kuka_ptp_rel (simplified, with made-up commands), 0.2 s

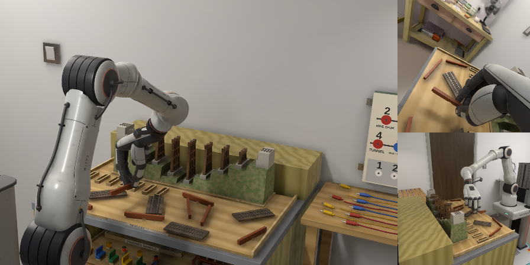R joints -4 17 100 23 70 -114, 589 171 935, -1 0 -100, 22 98 0, 2, tips 21 54 176, 34 78 178, 9 79 178, -14 61 79, -31 60 72. Torso joints 428. Base. Camera -714 -717 1597, 85 43 -30, 46 -89 3

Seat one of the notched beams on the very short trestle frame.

PTP_REL {A1 -0.92, A2 -0.79, A3 -0.99, A4 1.04, A5 -5.02, A6 10.36}
GRIP(0.0)
